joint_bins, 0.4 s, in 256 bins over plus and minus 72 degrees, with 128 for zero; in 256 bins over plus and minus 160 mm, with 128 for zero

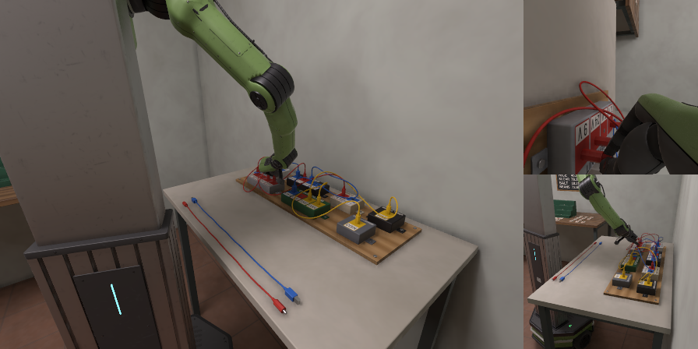R joints -33 42 68 26 -23, 289 -497 886, 59 -50 -64, 66 75 2, 0, tips 15 40 124, 16 56 126, 7 45 63, -10 43 56. Torso joints 925. Base. Camera -649 -234 1258, 91 -20 -36, -23 -97 -2

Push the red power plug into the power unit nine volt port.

124 131 132 129 129 39 126 107 132 125 148 132 127 127 135 128 126 134 128 128 128 128
